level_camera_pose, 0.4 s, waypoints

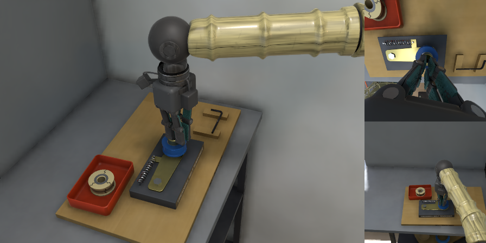R -35 549 623, 0 100 0, 63 0 78, 8. Camera 660, -3 64 77, 100 5 0
R491637406500600500563500578008

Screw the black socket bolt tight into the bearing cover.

R489637404500600500600500507000
